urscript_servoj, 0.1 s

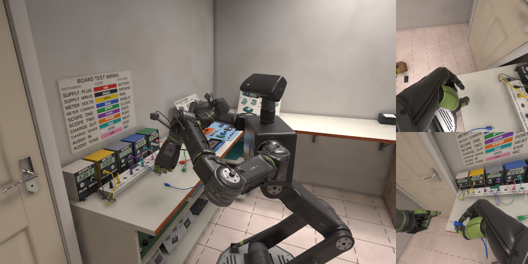R joints 101 16 -65 130 61 -101 154, 370 77 289, 25 76 -60, 89 -42 -17, 0, tips 18 37 125, 16 59 126, 7 45 62, -10 43 56, -22 42 51. L joints 98 53 -67 114 81 -105 147, 479 205 233, 35 -56 -75, -26 -83 49, 10, tips 15 -29 125, 15 -64 125, 7 -43 74, -10 -40 66, -21 -39 60. Torso joints 287. Base. Camera 293 1072 665, 3 -95 -32, -100 -3 -2
servoj([1.7603, 0.2822, -1.1293, 2.2614, 1.0600, -1.7613, 2.6932]) # right
rq_move(255) # right
set_thumb([0.018, 0.037, 0.125]) # right
set_index([0.016, 0.059, 0.126]) # right
set_middle([0.007, 0.045, 0.062]) # right
set_ring([-0.010, 0.043, 0.056]) # right
set_little([-0.022, 0.042, 0.051]) # right
servoj([1.7061, 0.9174, -1.1684, 1.9926, 1.4197, -1.8273, 2.5614]) # left
rq_move(229) # left
set_thumb([0.015, -0.029, 0.125]) # left
set_index([0.015, -0.064, 0.125]) # left
set_middle([0.007, -0.043, 0.074]) # left
set_ring([-0.010, -0.040, 0.066]) # left
set_little([-0.021, -0.039, 0.060]) # left
set_torso([0.287])
set_base([0.000, 0.000, 0.0000])

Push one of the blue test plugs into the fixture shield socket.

servoj([1.6962, 0.3052, -1.1745, 2.2983, 1.0056, -1.7375, 2.6979]) # right
set_thumb([0.018, 0.047, 0.122]) # right
set_index([0.017, 0.049, 0.122]) # right
set_little([-0.021, 0.042, 0.051]) # right
set_base([0.000, 0.000, 0.0001])
